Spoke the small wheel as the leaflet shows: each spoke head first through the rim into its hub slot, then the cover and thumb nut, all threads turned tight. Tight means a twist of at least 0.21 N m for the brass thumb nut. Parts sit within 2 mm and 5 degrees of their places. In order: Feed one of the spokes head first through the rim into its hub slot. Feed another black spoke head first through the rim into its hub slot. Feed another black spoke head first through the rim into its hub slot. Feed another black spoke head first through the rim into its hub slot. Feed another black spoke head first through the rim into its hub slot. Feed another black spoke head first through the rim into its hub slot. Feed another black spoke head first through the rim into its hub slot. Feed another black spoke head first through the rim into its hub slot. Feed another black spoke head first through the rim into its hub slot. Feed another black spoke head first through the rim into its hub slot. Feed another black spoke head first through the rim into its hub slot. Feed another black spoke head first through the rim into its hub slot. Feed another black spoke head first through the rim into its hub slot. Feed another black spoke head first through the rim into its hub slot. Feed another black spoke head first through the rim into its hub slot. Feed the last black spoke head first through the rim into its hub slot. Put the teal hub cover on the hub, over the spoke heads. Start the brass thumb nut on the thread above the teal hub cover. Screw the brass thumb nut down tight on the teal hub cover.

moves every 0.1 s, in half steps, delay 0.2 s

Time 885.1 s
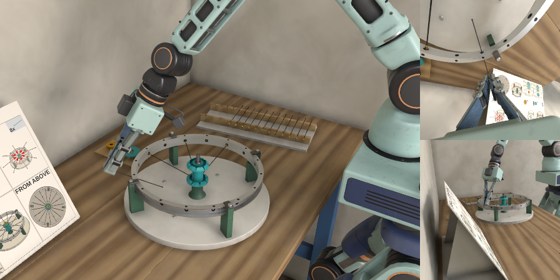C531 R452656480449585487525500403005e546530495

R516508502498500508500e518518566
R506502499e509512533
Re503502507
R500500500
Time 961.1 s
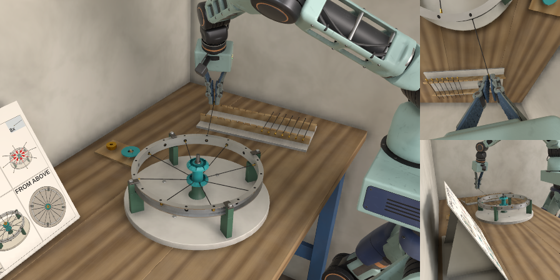C531 R508651561505595531401500514005e533551464

R498502491
hold
hold
hold
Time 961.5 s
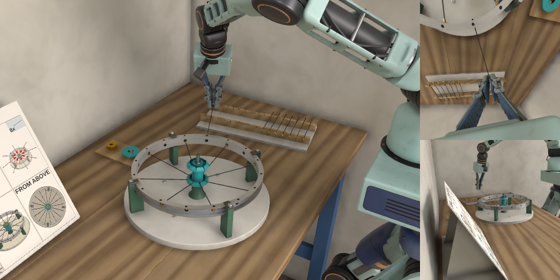C531 R508652558505595531401500514005e533551461

R497500479506500499500e498508463
R492502455515500497500
R488506434522500495500
R490510426524500495500
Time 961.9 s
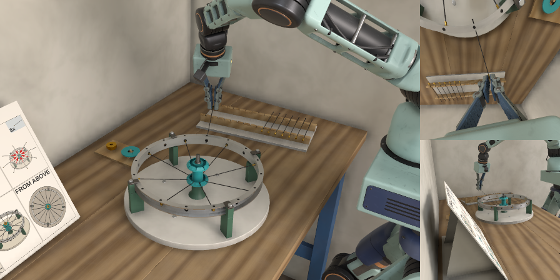C531 R507652555505594534401500514005e533552458

R490518426526500496500
R490524428526500496500
R490522444521500497500
R494518462515500497500
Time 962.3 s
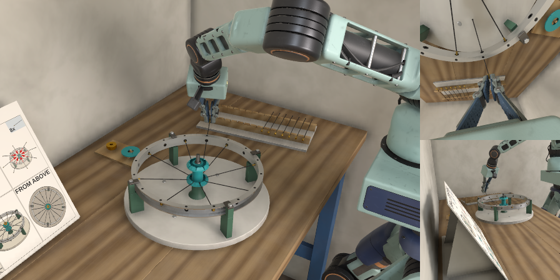C531 R504656537508585553401501514005e536562428

R496512481
R499504494502500500500
hold
hold
